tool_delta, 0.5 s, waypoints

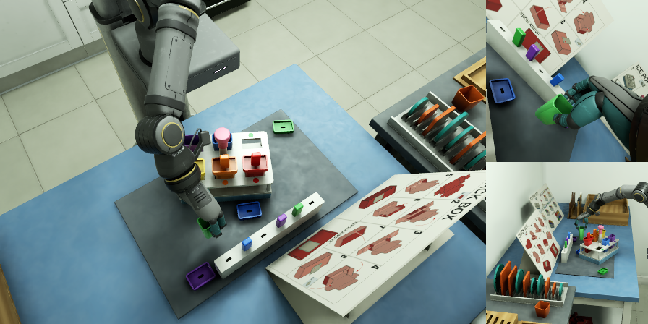R -55 656 244, 0 100 0, 61 0 -79, 25, tips 13 21 104, 18 59 105, 3 58 105. Base. Camera 785, 1 87 50, 100 -2 0

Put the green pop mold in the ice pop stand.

R635425346500500540485t501511497i500493499m500496499 B500500500
